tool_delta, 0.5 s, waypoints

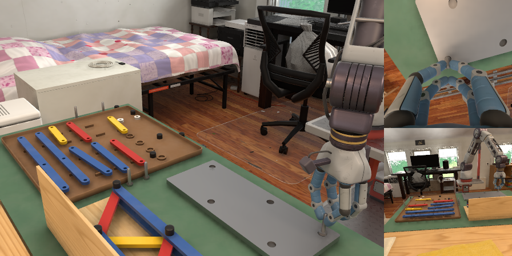R 271 450 596, 0 100 0, -39 0 92, 3, tips 18 -9 147, 18 10 147, -18 6 146, -18 -6 146. Base. Camera 508, 0 42 91, 100 -1 0

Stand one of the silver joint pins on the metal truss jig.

R500500506500500500497t500506498i500490496m500493497r500507497
